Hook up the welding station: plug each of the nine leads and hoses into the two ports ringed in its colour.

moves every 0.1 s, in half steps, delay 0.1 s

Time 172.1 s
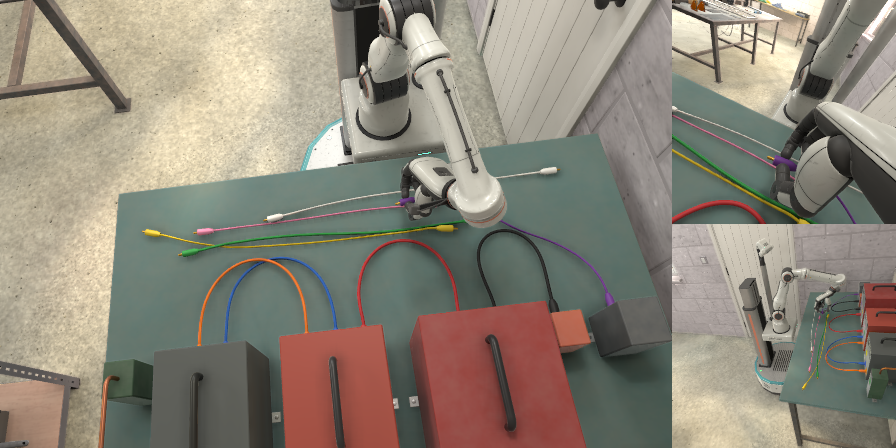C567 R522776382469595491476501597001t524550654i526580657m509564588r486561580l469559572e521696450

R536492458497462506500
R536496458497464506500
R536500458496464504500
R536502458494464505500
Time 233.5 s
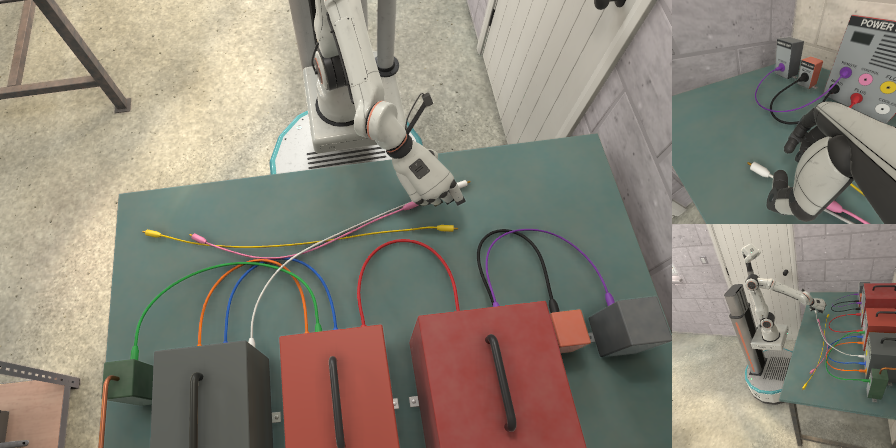C567 R549788401540589522549500413018t524539655i524595656m509562605r486557594l469555584e475691504

R498506500500500498500
R498498500
hold
hold
hold
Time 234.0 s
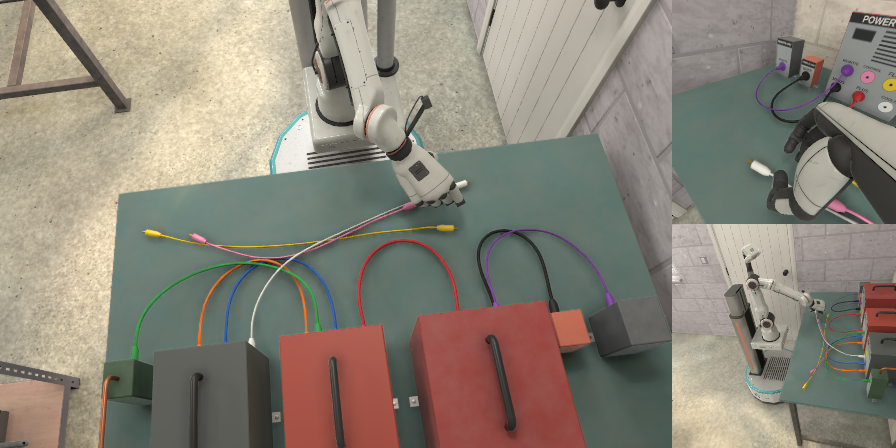C567 R549789401541589522549499413018t524539655i524595656m509562605r486557594l469555584e475691503

R500498498
hold
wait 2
R509508507498504500500
R520516514498510502500
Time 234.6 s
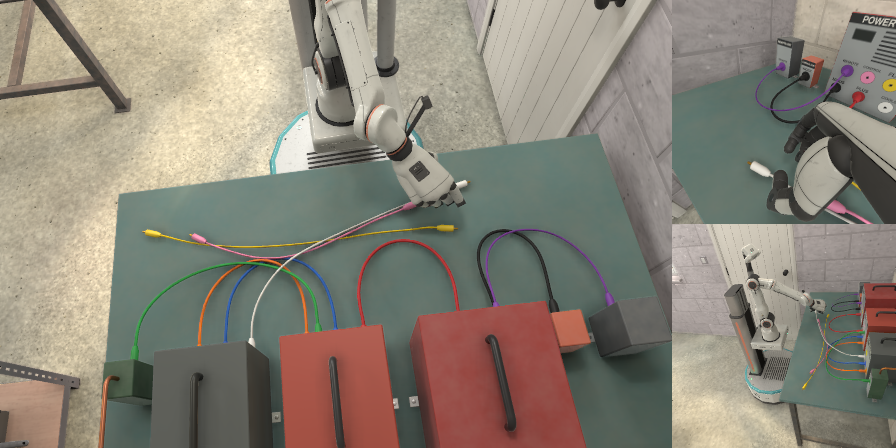C567 R549789401541589522549499413018t524539655i524595656m509562605r486557594l469555584e475691503

R530526521496516504500
R535534525497520506500t500502500i500497500
R532538523496518504500t500508500i501492500
R524538516496512502500t500501500i500499500l501500500
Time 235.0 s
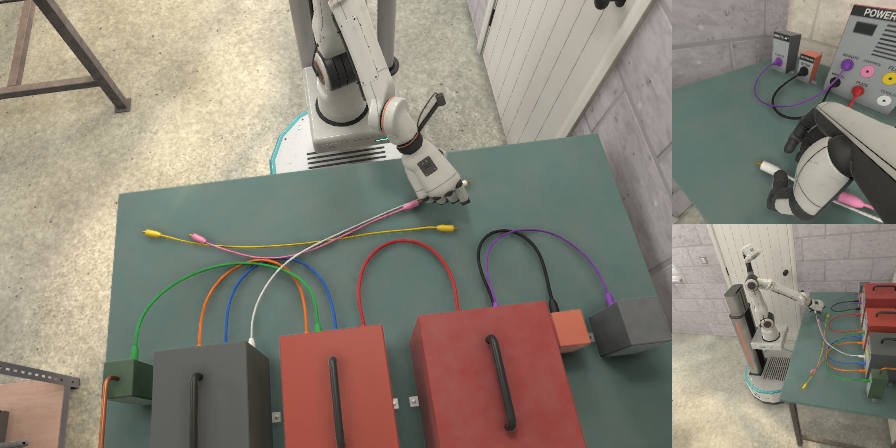C567 R555795405540590517539499408018t524539655i524594656m509562605r486557594l469555584e473692505

R511534509t501504498i501497498m500500498r500501498l501501499
R502526504500502500500t500501500i500496500m500500501r500501500l501500500
R500514500i500496501m500500501
Rt500502501i500496501r500500501
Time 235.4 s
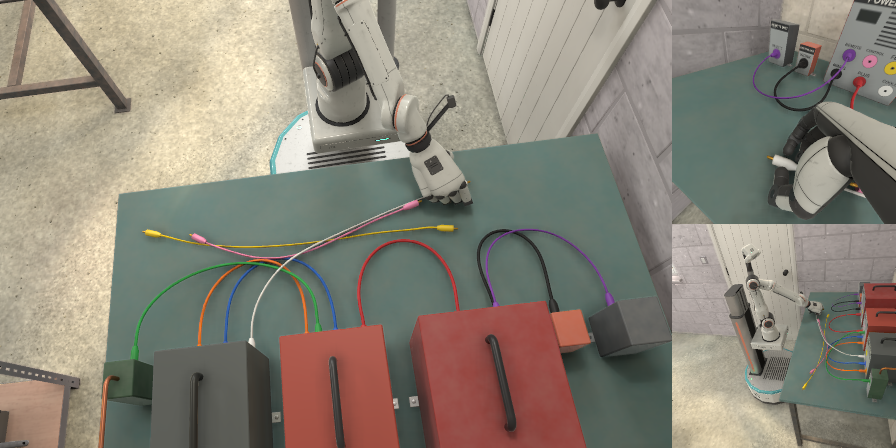C567 R559802407540591513534499406010t525544654i525589656m509562604r486557593l470556584e473691503

R498500500t500503500i500497500
Rt500504500i501495500
Rt500504500i501495500
Ri500495500
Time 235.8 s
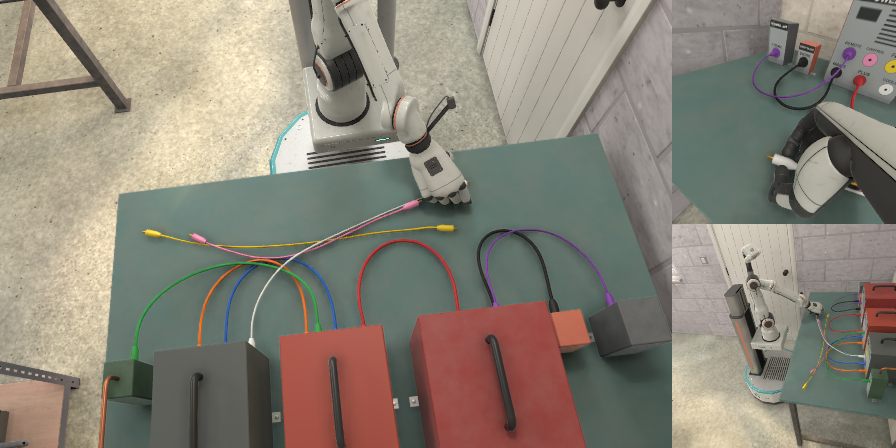C567 R559803407540591513534499406004t525547654i526583657m509562605r486557594l470555584e473691502

Rt500500499i500498499
Rt500505498i501495497m500500496r500500497l500501498
Rt501510496i502491495m500499495r500500496l500500496
Rt500507497i501494496m500500495r500500496l501500496
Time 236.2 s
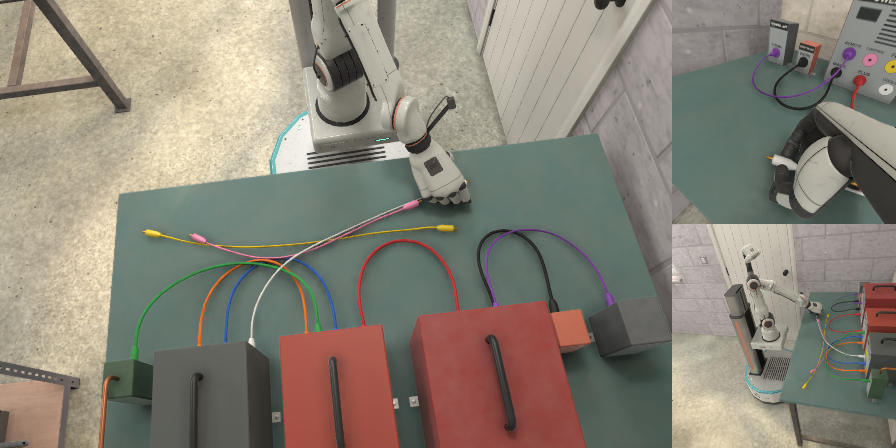C567 R559803407540591513534499406003t525548654i526581656m509562604r486557593l470556584e473691502

Rt500507497i501493497m500500495r500500496l501501496
Rt500503499i500497499m500500496r500500496l501501496
Rm500500496r500500496
Rm500500496r499501496l500501497
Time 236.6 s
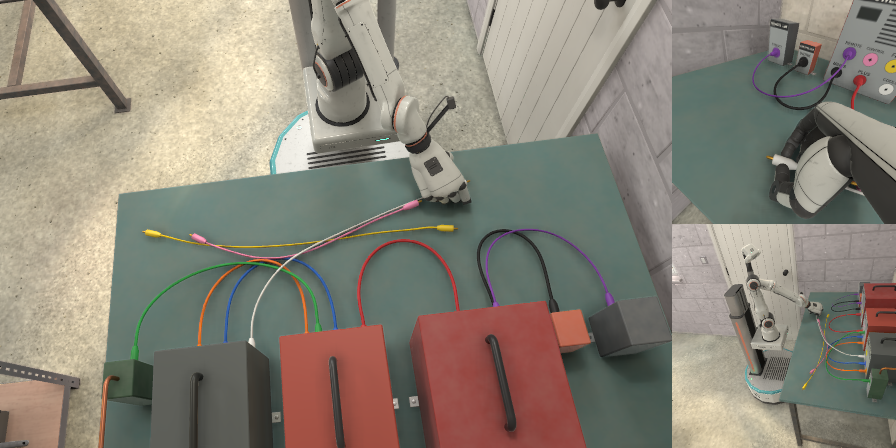C567 R559803407540591513534499406002t525549654i526581656m509562597r486557587l470557578e473691502

R500496500m500500496r499501496l500501497
R500478500500502500500m500500496r500501496l500501497
R498456498500506500500t500506498i501495498m500501496r500501497l500501497
R491448493500510498500i501494498r500502498
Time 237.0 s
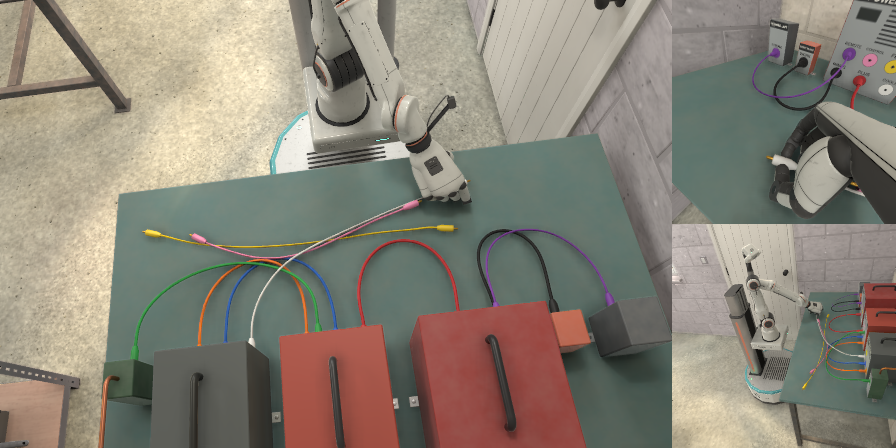C567 R559800407540591513533499405002t525548654i526581656m509562592r486558582l470558574e471692505

R489450487500512498500t500507497i501493497m500502498r499502498l500501499
R488454485500514500500t501508497i501492496r499502499
R488452483500516500500t502509497i502491496r499502499
R479440472502522500500t502511496i502490495
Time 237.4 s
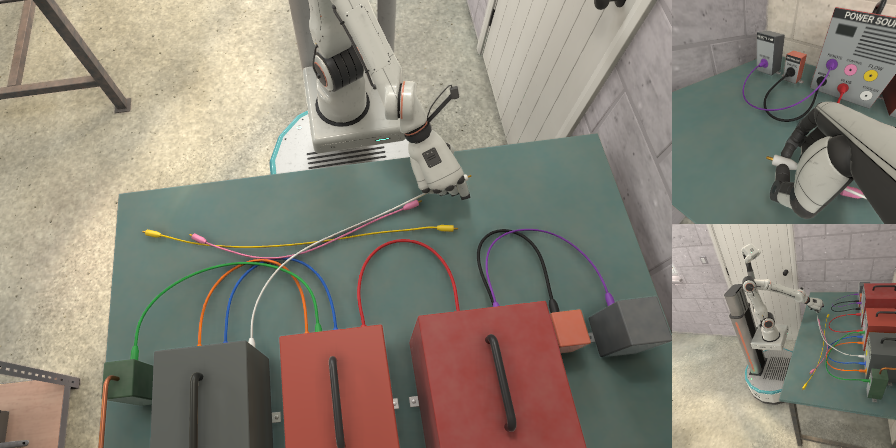C567 R557790404542590509524498403002t524549654i526581656m509564589r486560580l469559572e469693510

R468430457502532498500t502512495i502489494
R462436445500536498500
R460450442500538498500
R458462438500538500500
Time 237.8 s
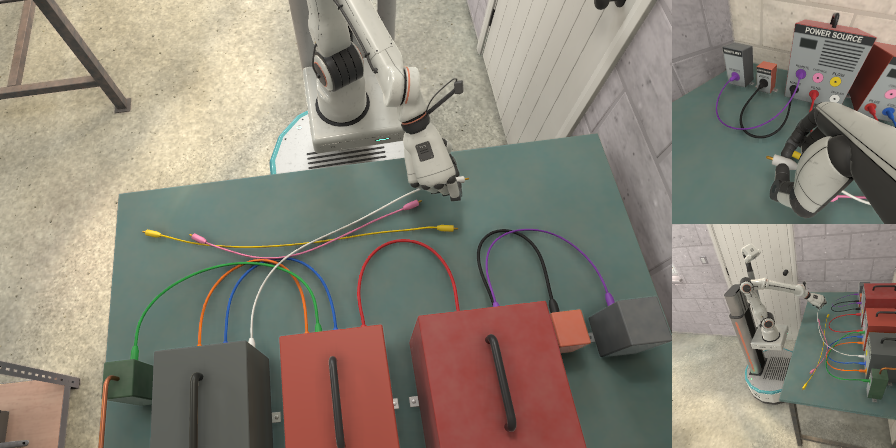C567 R550776394545589499500499400002t525549654i526581656m509564589r485561580l469559572e467694514

R455468436500538500500
R453476434498538498500
R453480432498538498500
R453484432498538500500
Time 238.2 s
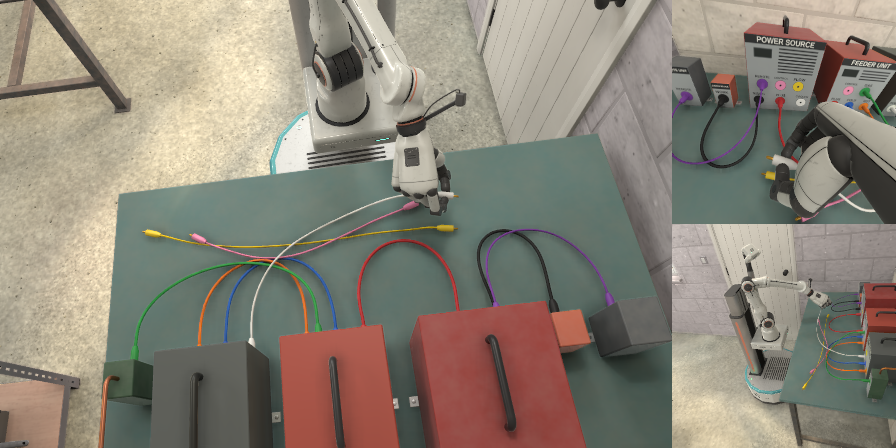C567 R542769381545588488475499403002t525549654i526581656m509564589r485561580l469559572e469693511

R453484432498538500500
R453486432498538498500
R453486432498540498500
R455488434498538500500
